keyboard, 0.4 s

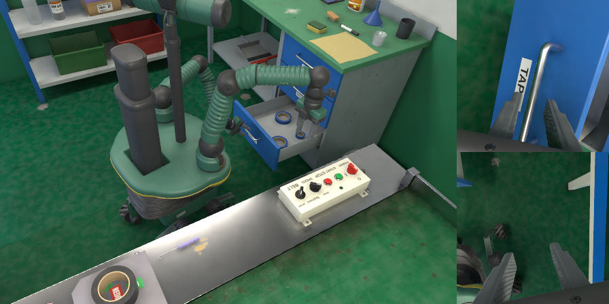R 326 926 1006, 0 100 0, 62 0 -78, 49. L 155 1444 1580, 65 66 36, 58 -75 33, 33. Base. Camera 1567, 2 72 70, 100 -3 0

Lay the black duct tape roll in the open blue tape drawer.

L> a40 r56 w16
